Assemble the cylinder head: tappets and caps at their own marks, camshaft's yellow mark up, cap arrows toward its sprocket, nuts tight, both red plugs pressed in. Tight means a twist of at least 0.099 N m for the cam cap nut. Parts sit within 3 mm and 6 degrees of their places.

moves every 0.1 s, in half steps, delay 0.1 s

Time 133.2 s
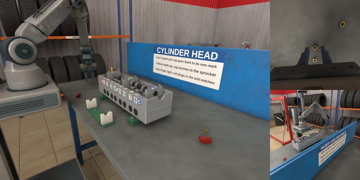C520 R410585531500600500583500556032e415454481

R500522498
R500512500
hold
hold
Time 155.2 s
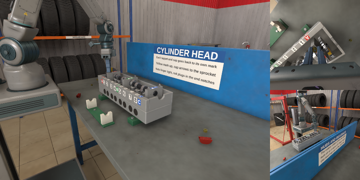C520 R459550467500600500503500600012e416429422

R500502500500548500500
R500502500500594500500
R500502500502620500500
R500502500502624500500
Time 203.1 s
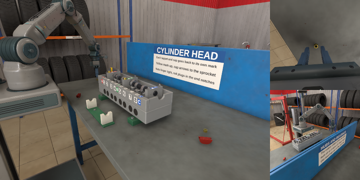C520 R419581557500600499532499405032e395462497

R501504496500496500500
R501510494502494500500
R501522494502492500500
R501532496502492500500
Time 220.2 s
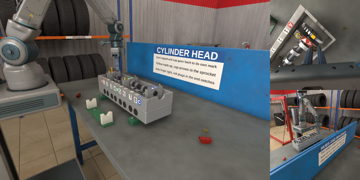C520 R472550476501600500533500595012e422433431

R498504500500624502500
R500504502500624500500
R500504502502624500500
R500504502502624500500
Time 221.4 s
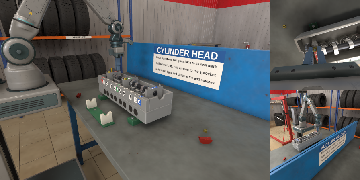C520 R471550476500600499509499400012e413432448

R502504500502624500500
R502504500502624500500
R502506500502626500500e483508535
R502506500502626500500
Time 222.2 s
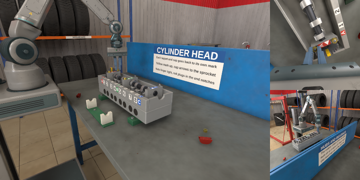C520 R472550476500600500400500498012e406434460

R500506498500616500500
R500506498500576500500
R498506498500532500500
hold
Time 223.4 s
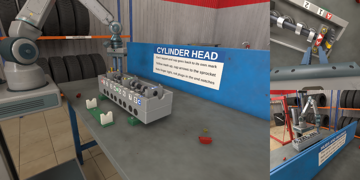C520 R472550475500600500405500530019e405435463

R502490498500382500500
R500494500500380500500
R500498500500378500500
R500498498500378498500
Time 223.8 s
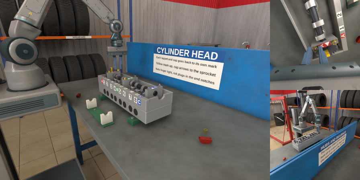C520 R472548475500600500415500447019e408433456

R500500500500378498500
R500500500498380500500
R500500500498380500500
R500500500500378500500
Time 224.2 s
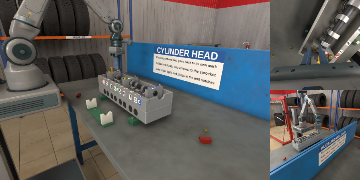C520 R472548475500600500497500400019e410432450

R500500498500378500500
R500500498498380500500
R500500500498380500500
R500500502500378500500
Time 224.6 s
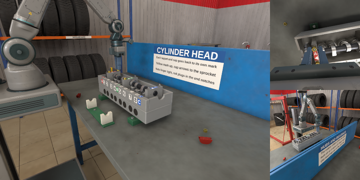C520 R472549475500600499567500425019e413432445

R500500500500378500500
R500500500500380500500
R500500500498380500500
R500500500498378498500
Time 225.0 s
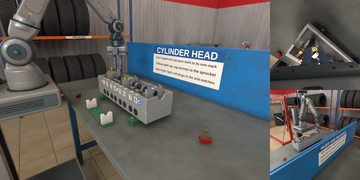C520 R472548475500600499599500514019e416432440

R500500498500378500500
R500500498500380500500
R500502500500380500500
R498506502498378500500
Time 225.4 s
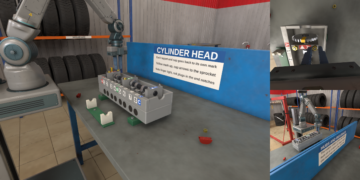C520 R472549475500600500562500579019e419432434

R498512502498378500500
R500512502500406500481
R500506500502452500500
hold
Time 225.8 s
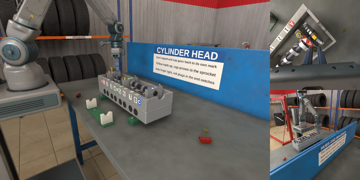C520 R472550476500600500502500600012e423434430

hold
R500502500500526500500
R500502500500572500500
R500502500500608500500
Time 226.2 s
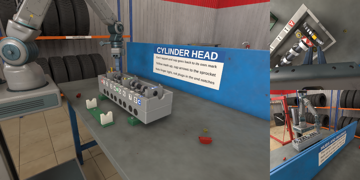C520 R472550476500600500523500597012e422433432

R500502500500622500500
R500502500502622500500
R500502500502622500500
R500502500502622500500
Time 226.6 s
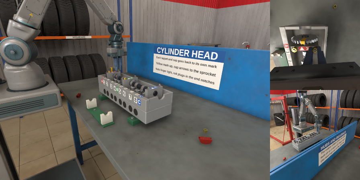C520 R472550475500600500589500545012e418432437

R500502502502622500500
R500502502502622500500
R500502502502622500500
R500502502502622500500
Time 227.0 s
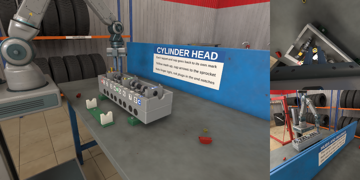C520 R472550475500600500592500461012e415432443

R502502502502622502500
R502502500502622502500
R502502500502622500500
R502502500500622500500
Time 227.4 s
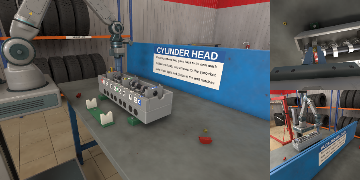C520 R471550476500600500529500404012e413432448

R502502500500622500500
R502502500502622500500e483504535
R502502500502622500500
R500502500500622500500
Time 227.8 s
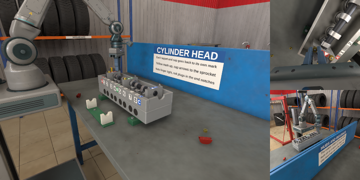C520 R472550476499600500445500416012e409433455

R500502500500622500500
R500504500500622500500
R500504500500622500500
R500504500500622500500
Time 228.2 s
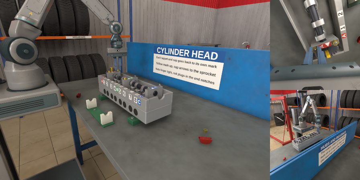C520 R472550476500600500401500489012e406435461

R500504500502620500500
R500504500502594500500
R500504500500550500500
hold
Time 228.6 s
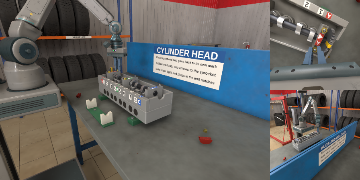C520 R472550476500600500414500552012e403437467

hold
hold
R500504500500498500510
R500504500500498500507
R500502500
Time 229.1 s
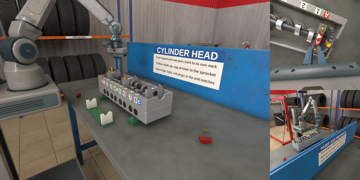C520 R472551476500600500414500552022e403437467

hold
R500496498500474500500
R500490498500428500500
R502488498500392500500
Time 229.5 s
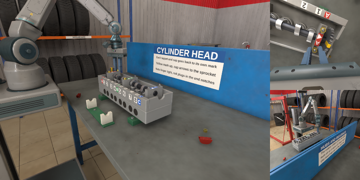C520 R472550476500600500408500540019e404436464

R502490498498380500500
R500496498498378500500
R500498500500378500500
R500498498500380500500
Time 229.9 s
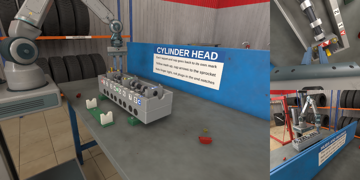C520 R472549475500600500410500457019e407433457

R500500500500380500500
R500500500500378500500
R500500500500378500500
R500498500500380498500
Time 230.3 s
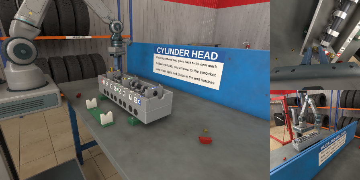C520 R472549475500600500475500403019e410432451

R500500500498380500500
R500500500498378500500
R500500500498378500500
R500500500500380500500
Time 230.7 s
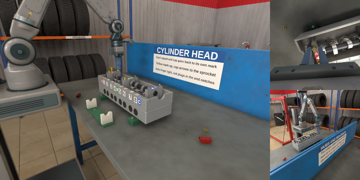C520 R472549475500600500559500419019e413432446

R500500500500380500500
R500500500500378500500
R500500498500378500500
R500500498498380500500
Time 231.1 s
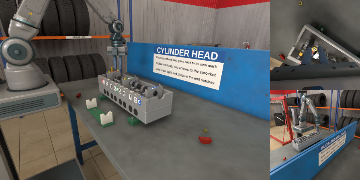C520 R472549475500600500600500493019e416432440

R500500500498380498500
R500502502500378498500
R498502500500378500500
R500506500498380500500
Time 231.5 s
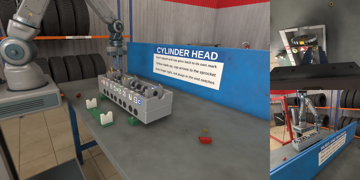C520 R472549475500600500570500572019e419432435

R500510502498380500500
R498510502500406500481
R498506500500452500500
R500502500500486500500
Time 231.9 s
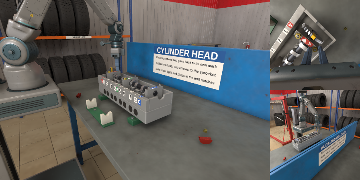C520 R472550476500600500503500600012e422433431

hold
R500502500500528500500
R500502500502574500500
R500502500502610500500
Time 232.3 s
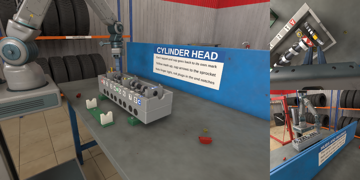C520 R472550476500600500514500599012e421433433

R500502500502624500500
R500502500502626500500
R500502500502626502500
R500502502502624502500
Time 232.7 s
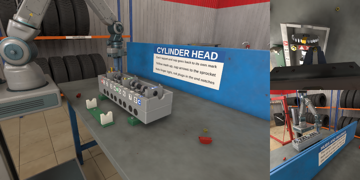C520 R472551475500600500584500554012e418432438

R500502502500624500500
R500502502500626500500
R500502502502626500500
R500502502502626500500e483502533
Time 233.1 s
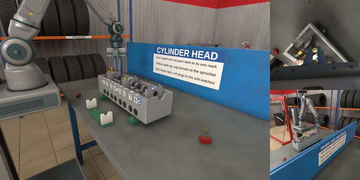C520 R472551475500600499595500469012e415432444

R502502502502624500500
R502504502502624500500
R502504500502626500500
R502504500502626500500
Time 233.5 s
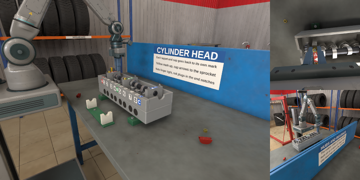C520 R471551476500600500526500403012e412432450

R502504500502626500500
R502504500502626500500
R502504500502626500500
R500504500502624500500
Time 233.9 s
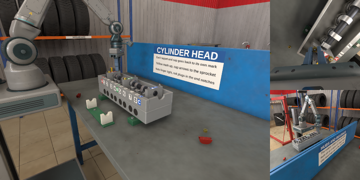C520 R472551476500600500451500413012e409433456

R500504500502624500500
R500504500500626500500
R500504500500626502500
R500504500502626502500
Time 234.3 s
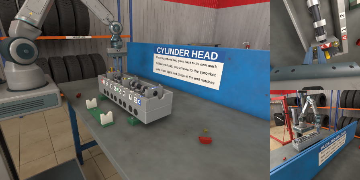C520 R472551476500600500401500483012e405435462

R500504500502624500500
R500504500500598500500
R500504500500554500500
hold
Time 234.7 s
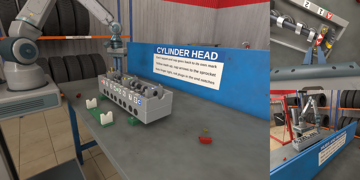C520 R472551476500600500416500554012e403437468

hold
R498504500500542500500e491512523
R498504500500574502500
R500504500500562500500
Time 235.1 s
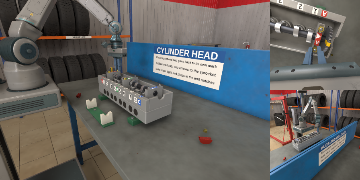C520 R472551476500600501428500569013e401439471

hold
R500504500500508500500
hold
hold
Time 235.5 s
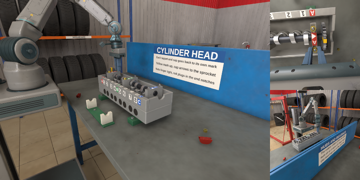C520 R472551476500600500442500582014e401440472

R500504500500502500510
R500504500500502500505
hold
hold
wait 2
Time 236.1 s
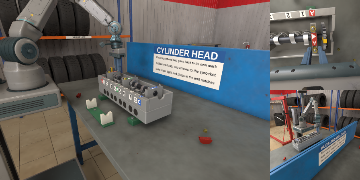C520 R472551476500600500443500582019e401440473

R500496500
R500482500
R500466502
R498448510500494500500
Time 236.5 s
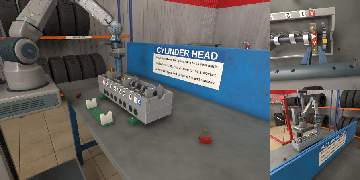C520 R472549476500600500443500582019e399438471

R500442520500484500500
R500462539500462500500
R499494553500440500500
R499522563500422500500
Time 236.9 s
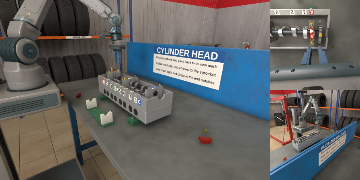C520 R472540483500600500424500565019e397436469

R499536565500410500500
R499546563500404500500
R500550561500402500513
R500554559500404498500
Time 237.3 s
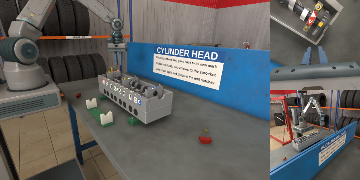C520 R471549496500600500400500503031e403440473

R498554559500404498500
R499556557500402500500
R499558555500402500500
R500562549500404500500
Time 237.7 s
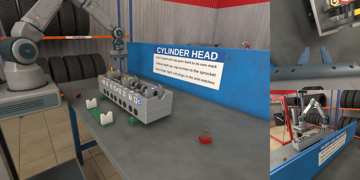C520 R471561508500600500422500438032e410447477

R499564545500404500500
R501568535500408500500
R501570525502418498500
R499558514502446498500
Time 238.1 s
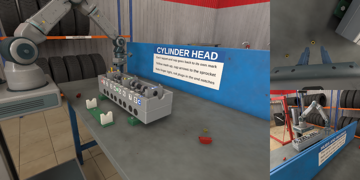C520 R471573515500600499469499405032e419455479

R499542506500474500500
R500520502500492500500
R500508500
hold
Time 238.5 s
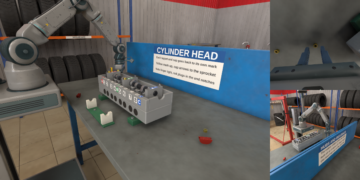C520 R471581517500600500488500401032e422459481

hold
R500504500500504500500
R500508498500508500500
R500522498500508500500
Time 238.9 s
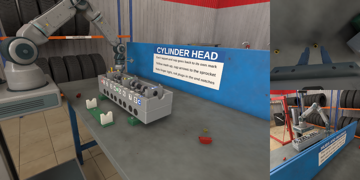C520 R471582516500600500486500401032e422459481

R500532498500506500500
R500532498500504500500
R500522498
R500510500
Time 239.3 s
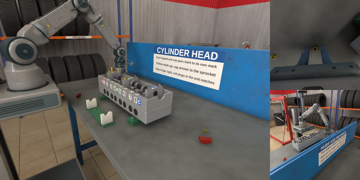C520 R471587516500600500482500402032e423462483

R500504500
hold
R500500498500500500468
hold
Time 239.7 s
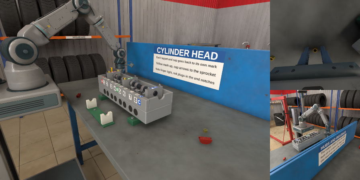C520 R471588516500600500482500402026e424463483

R500500500
hold
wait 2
R500484500
R500464498
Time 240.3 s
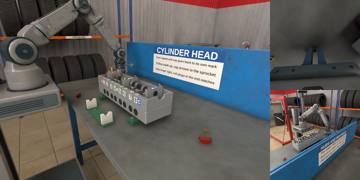C520 R471586516500600500482500402012e423462482

R502436492500496500500
R505418485500486500500
R511408467500466500500
R516408452500444500500
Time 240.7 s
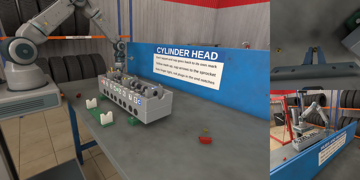C520 R472572513500600500493500400012e420452475

R521414437498430500500
R523424427498424500500
R526434422498422500500
R530440414498422500500
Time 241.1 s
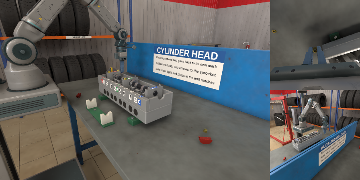C520 R478554496500600500551500414012e420441460

R531448410498422500500
R531454406500422500500
R534460405500420500500
R534466403498420500500
